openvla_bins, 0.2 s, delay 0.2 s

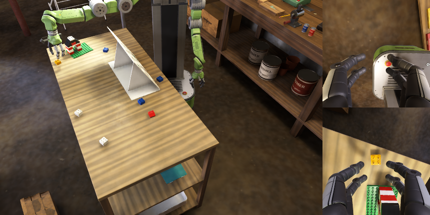R -706 -365 1720, -9 72 69, -73 -52 45, 50, tips 19 -35 147, 18 31 147, -18 31 147, -18 -31 147. L 297 -187 2117, 2 68 73, -100 5 -2, 49, tips 18 33 146, 18 -33 146, -18 -33 146, -18 33 146. Base. Camera 1865, -2 -68 -73

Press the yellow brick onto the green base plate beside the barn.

128 128 128 128 128 128 89 128 130 127 128 128 128 128 128 128 128 128 128 128 128 128 128 128 128 101 128 128 128 128 128 128 128 128 128 128 128 128 128 128 128
